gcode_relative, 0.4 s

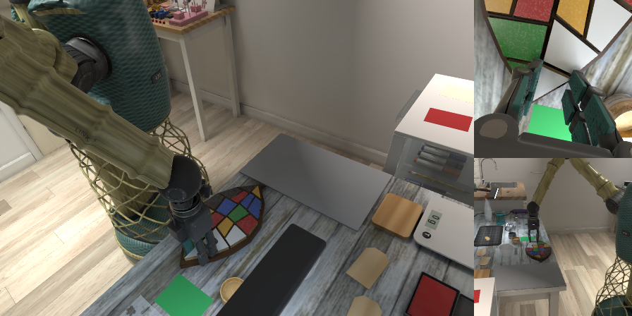R 579 -485 43, 0 0 -100, 95 -32 0, 39. Camera 868 -811 668, -34 68 -65, 93 36 -10

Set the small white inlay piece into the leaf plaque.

G91 G1 X-0.2 Y-0.8 Z3.7 A0.0 B0.0 C0.0 S53.5
